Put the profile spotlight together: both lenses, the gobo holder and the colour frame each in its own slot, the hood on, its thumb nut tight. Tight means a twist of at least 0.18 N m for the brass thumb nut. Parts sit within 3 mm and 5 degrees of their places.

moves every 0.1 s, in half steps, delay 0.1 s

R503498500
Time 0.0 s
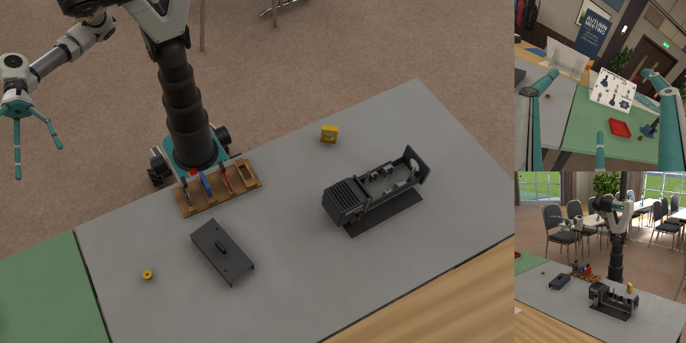C558 R345747420528507404404504472175t500404700i583548700m417548700e363768566

B500502501
B499508503
B498517506
B497526510
B496533513
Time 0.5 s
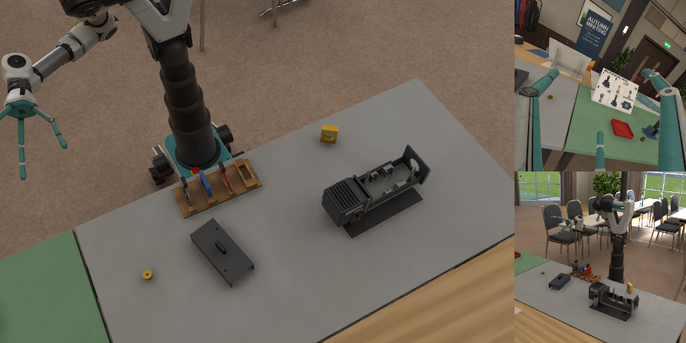C558 R351747422530507405405504470175t500404700i583548700m417548700e369768569

B494540516
B493547518
B493553521
B492558523
B491562525
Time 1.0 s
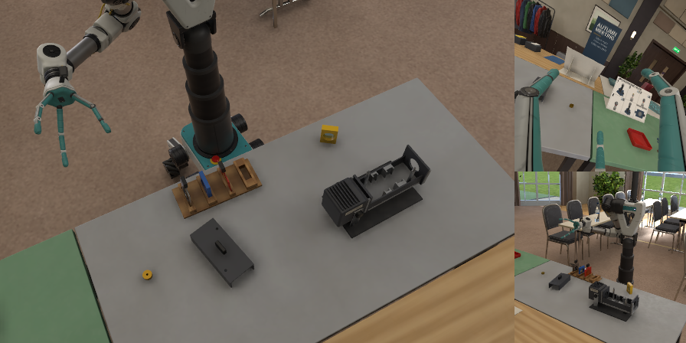C558 R382747434537507407407504464175t500404700i583548700m417548700e388767582

B490565526
B490568527
B490570528
B490571528
B490570527
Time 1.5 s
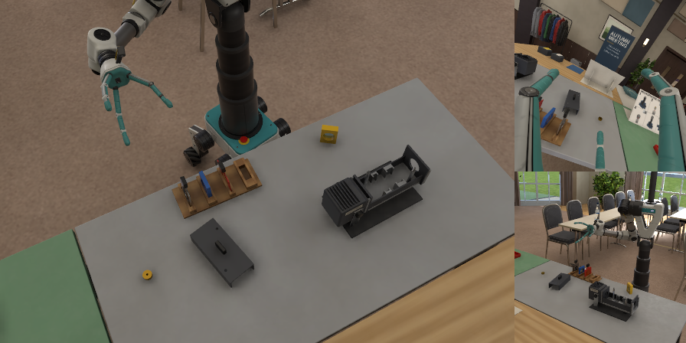C558 R423747453546507411411504454175t500404700i583548700m417548700e413768600

B490569527
B490566526
B491563525
B491559523
B492554521
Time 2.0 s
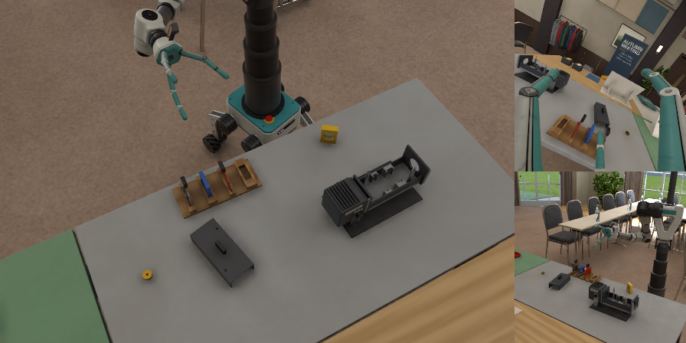C558 R459747475554507416416504446175t500404700i583548700m417548700e435768620

B493547519
B495540516
B496533513
B497526510
B497518507
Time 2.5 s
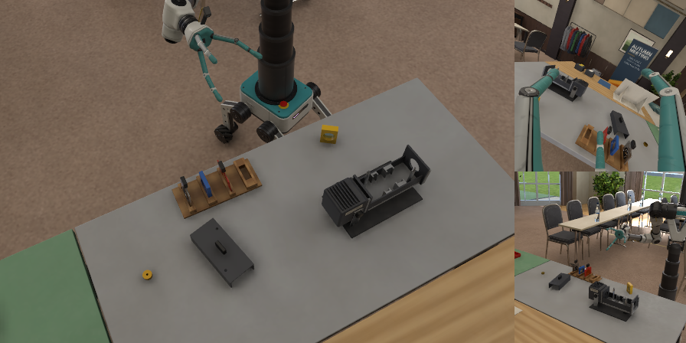C558 R479746489559507419419503441175t500404700i583548700m417548700e447768632

B499509504
hold
hold
hold
hold
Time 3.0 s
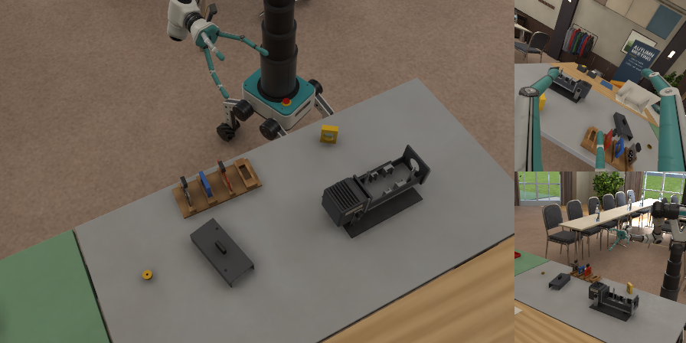C558 R481747490559507420420504441175t500404700i583548700m417548700e448768633

hold
hold
hold
hold
hold
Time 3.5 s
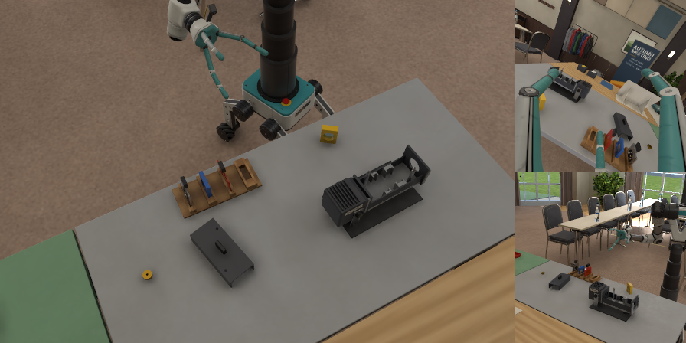C558 R481747491559507420420504441175t500404700i583548700m417548700e448768634

hold
R503496500
R500492497502500496500
R498488494504502489500
R495482491504504480500
R491474489507504472500e492502488
R487468485509506465500e487500485
R481460482511506458500
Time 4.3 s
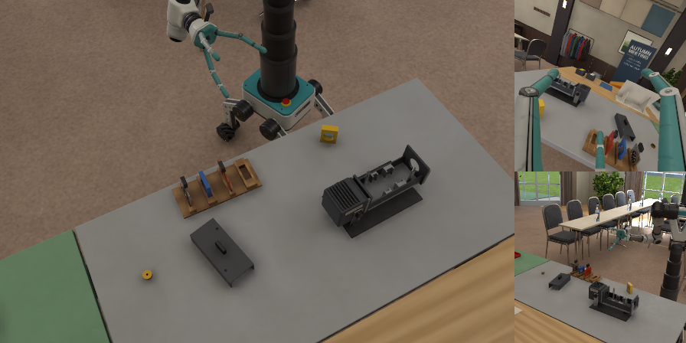C558 R480743489559503419420515442175t500404700i583548700m417548700e447768632

R477456477515506450500
R473450473516506443500
R469446471518504436500e479502473
R461444468520504429500e476502473
R455442467524502421500
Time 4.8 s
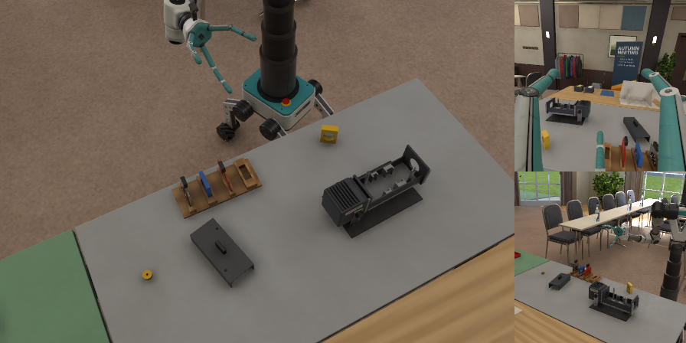C558 R473733483554490417431552449175t500404700i583548700m417548700e443768628

R450442464525502414500
R444442461526500408500
R439446458528498401500
R434450455529494397500
R429454453531492390500
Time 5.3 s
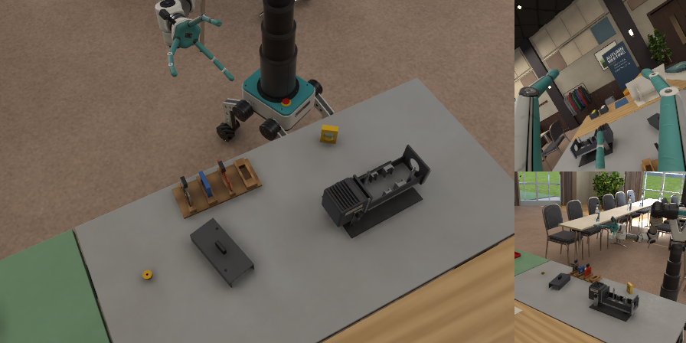C558 R461720475543475413480591464175t500404700i583548700m417548700e437768621

R425460448532490384500
R424468447533488380500e478504453
R423476443532486376500
R423484440532484373500
R425492438533482370500
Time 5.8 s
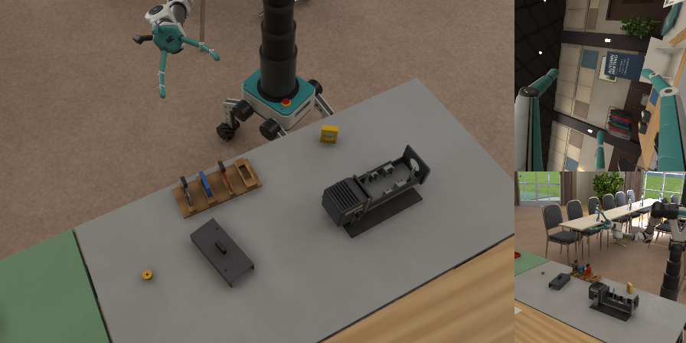C558 R443713463526467409560579488175t500404700i583548700m417548700e432768612

R428502436533482368500
R430512436533482365500
R438518435533484365500
R443526435532484363500e477492446
R453532437532486363500
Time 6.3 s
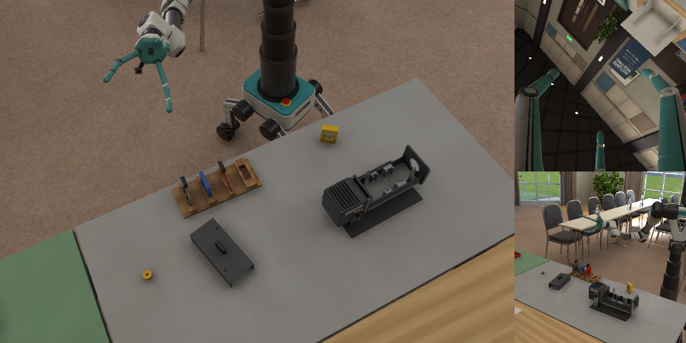C558 R427715449508473404599494510175t500404700i583548700m417548700e427767602

R461540441533488365500
R474544443534490366500e474484449
R488548447536492368500e471482448
R499552450537494372500e472480450
R511556458538496376500e475480450
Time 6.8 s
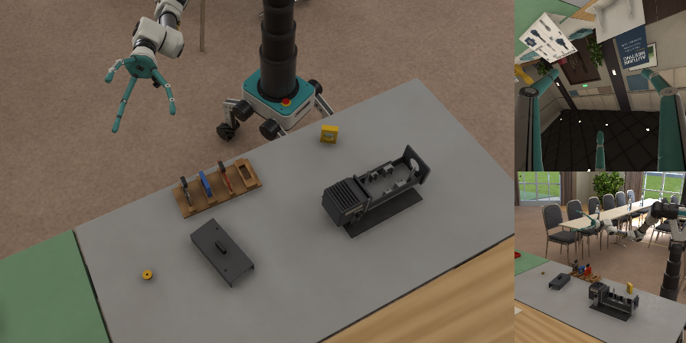C558 R419725436500494400548413505175t500404700i583548700m417548700e422764592

R524556463539498381500e478480450
R533556471541502386500e479480452
R543554476542504394500e480480453
R549550483543504401500e480478456
R555546489543506409500e482478458
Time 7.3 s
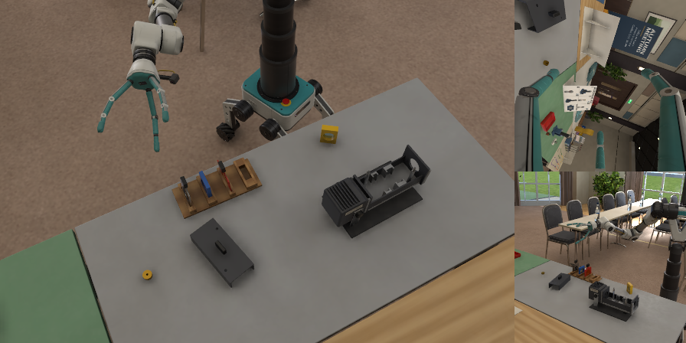C558 R425740429507521402467408478175t500404700i583548700m417548700e418761583

R558542497542506415500e481478461
R559538501543508422500e483478462
R559534507543508431500e485480465
R556530509541508440500e487480467
R553526512538508446500e489482470
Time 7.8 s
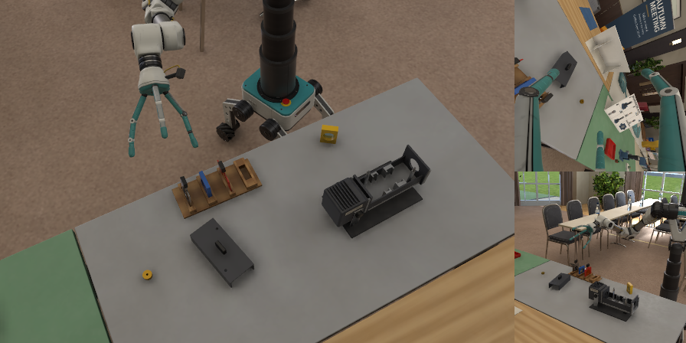C558 R437750429520542412423452459175t500404700i583548700m417548700e416757576

R550522515536506453500e489484472
R544518517532506461500e492486475
R539514517528506468500e492486478
R533510513524504473500
R526508512518504479500
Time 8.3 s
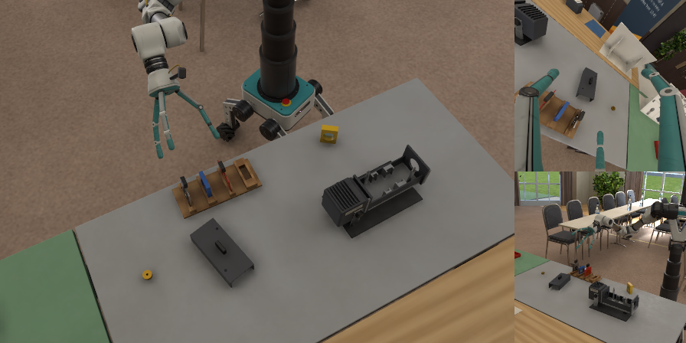C558 R447756432531554422411488457175t500404700i583548700m417548700e414755572

R521504508514502485500
R514502507511502491500
hold
hold
R503498503
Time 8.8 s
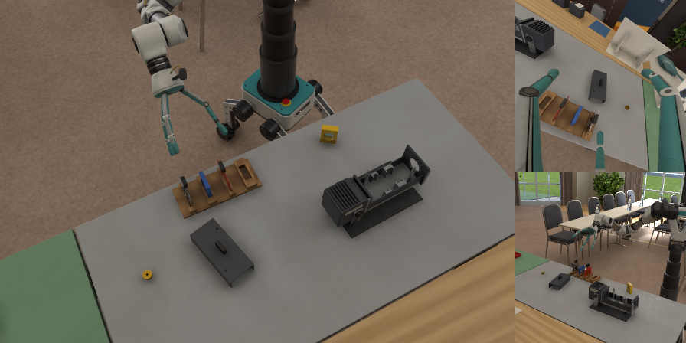C558 R451757434535558426409500458175t500404700i583548700m417548700e414754571

hold
R503498503
hold
hold
hold
R503496503
R504496505
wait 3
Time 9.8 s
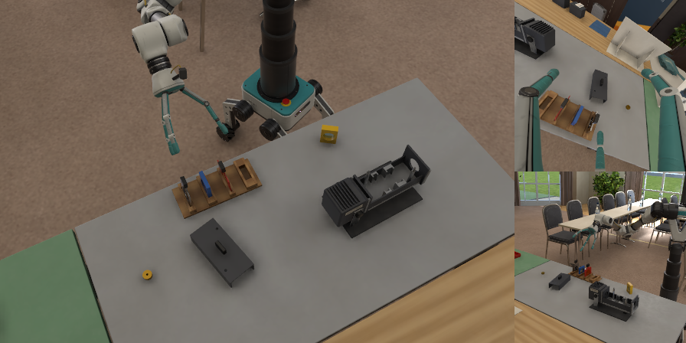C558 R451757434535558426409500458175t500404700i583548700m417548700e414754571

R500526506t500502500i498499500m502499500
R496556514t500508500i493496500m507496500
R493592519t500512500i490494500m510494500e518528545
R490610525497500500500t500511500i490494500m510494500e523532554
R490618525t500511500i490495500m510495500
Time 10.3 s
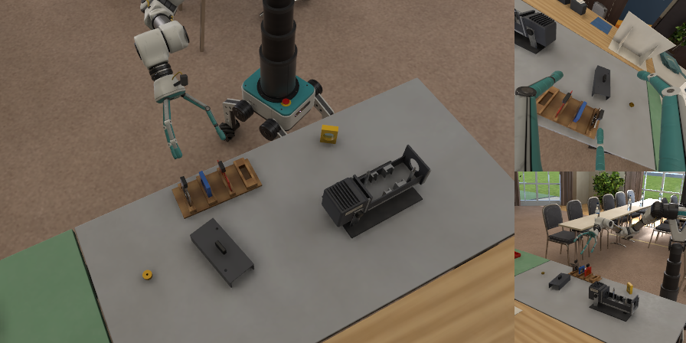C558 R450770437535558426410500457156t500416700i573542700m427542700e417759578

R491610524t500511500i490495500m510495500
R495586515t500511500i490495500m509495500
R499562508t500511500i491494500m509494500
R501536504t500511500i491494500m509494500
Rt500511500i491494500m510494500
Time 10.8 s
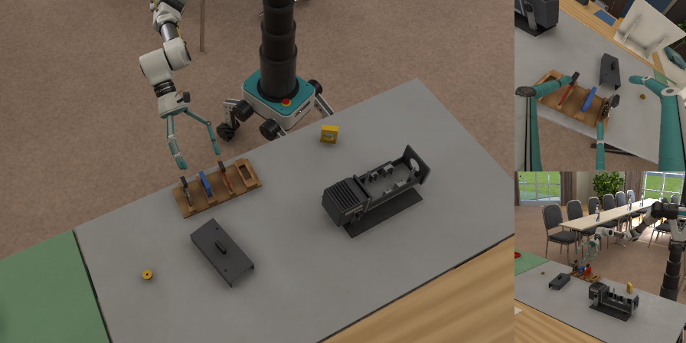C558 R448787440535557426410500457121t500433700i558533700m442533700e421764585

Rt500511500i490494500m510494500
Rt500511500i490494500m510494500
Rt500511500i490494500m510494500
Rt500512500i490494500m510494500
Rt500512500i490494500m510494500
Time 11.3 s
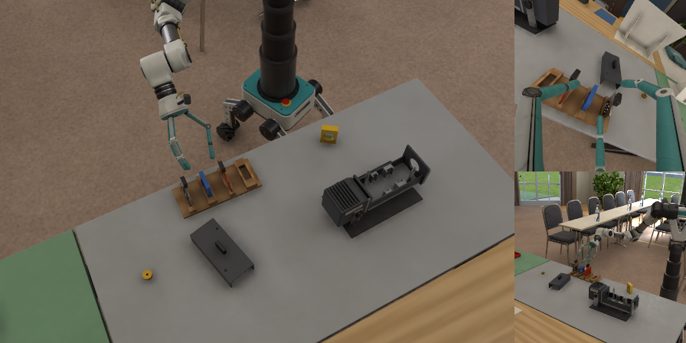C558 R448788440535557426410500457085t500452700i543524700m457524700e422764585

Rt500512500i490494500m510494500
Rt500512500i489494500m511494500
Rt500512500i489494500m511494500
Rt500506500i489494500m510494500
Rt500509498i489494497m511494497
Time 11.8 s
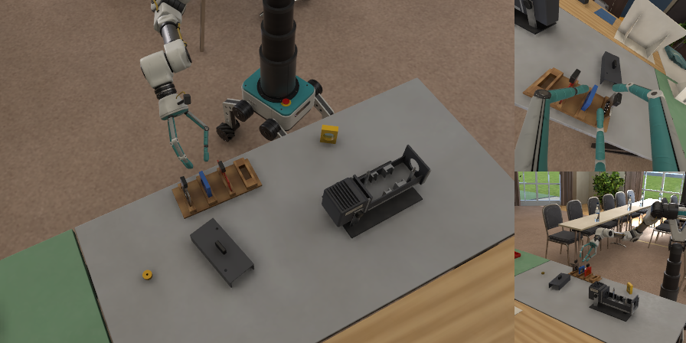C558 R448788440535557426410500457048t500470700i526515700m473515700e422764585

Rt500503500i498499500m502499500
R503506500t500506499i494497499m506497499
R509524498501500502500t500512497i484491496m516491496
R515542492t500499500i501500500m499500500
R516550488t500496501
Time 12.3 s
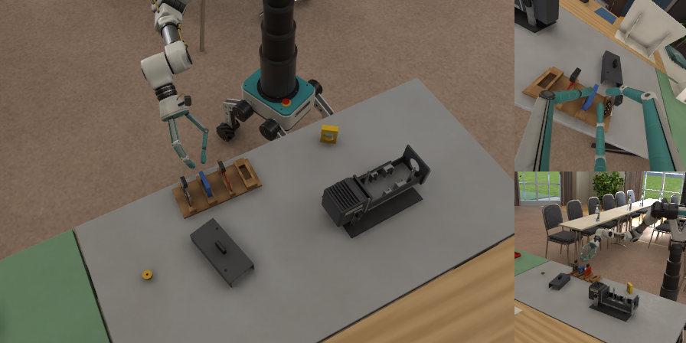C558 R449792439535557426410500457018t500482697i512507696m488507696e423765584

R515550487m489506503
R514548485498502501500t500498501
R512542484t500504501i495498501m505498501
R511536485t500510500i491495500m509495500
R506526489t500505499i495497499m506497499
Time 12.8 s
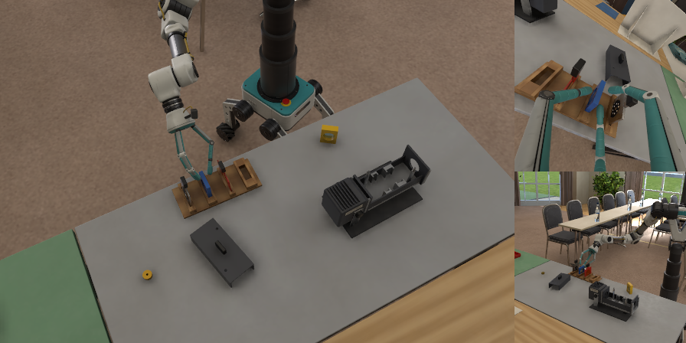C558 R452802436534557425409499458030t500479700i518510700m482511700e427768582

Rt500502500i499500500m501499500
Rt500501500i500500501m501500500
Rt500509498i490494497m510494497
Rt500501500i499499500m501499500
Rt500504501i497498501m503498501
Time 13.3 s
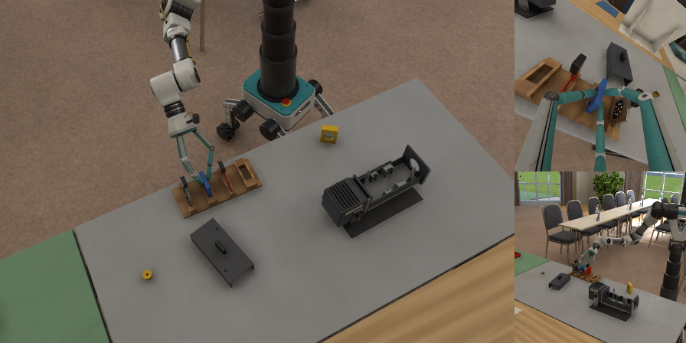C558 R452804435534557425409499458015t500485699i511507698m489507698e428769582

Rt500498501i499499502m496502502
hold
R503498500i495497500m498501500
Ri494496500
hold
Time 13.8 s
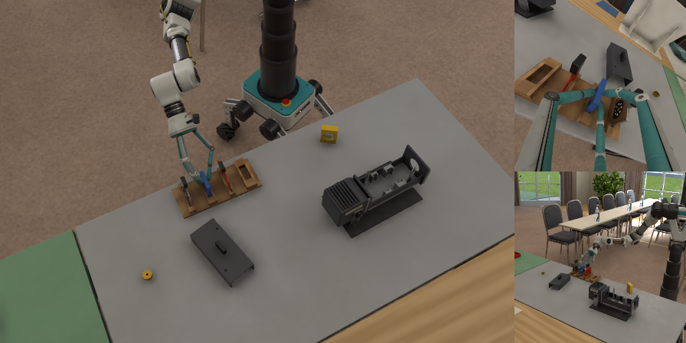C558 R452804435534557425409499458017t500482700i509505700m486509700e428769581

Rt500503499i496497498m504498499
Rt500512496i489493494m513492495
Rt500520493i480488489m522487490
R501496502t500521492i478484488m522487489
R501486502t500521493i480483489m517488492
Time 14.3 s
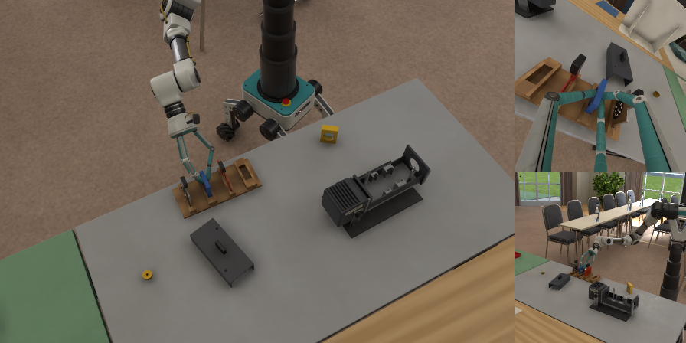C558 R452804435534557425409499458006t500486698i503505698m494505697e428769581

R501470502t500520493i481482489m516487492
R501456502
R500452503t500519493i482481489
R501456502
R501462502
